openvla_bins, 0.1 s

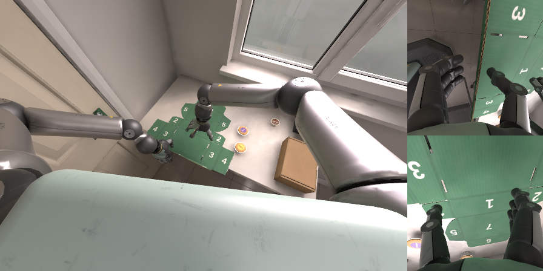R -20 -17 781, -9 39 92, -88 -46 11, 126, tips 0 -76 145, 23 73 147, 0 74 146, -23 74 146. L -190 87 745, 12 23 97, 41 -90 16, 44, tips 0 32 145, 23 -30 147, 0 -30 147, -23 -30 147. Base. Head 7 61. Camera 753, 0 -48 -88

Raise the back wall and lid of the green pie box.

128 128 128 128 128 128 255 128 128 128 128 128 128 128 128 128 128 128 128 128 128 128 128 128 128 89 128 128 128 128 128 128 128 128 128 128 128 128 128 128 128 128 128
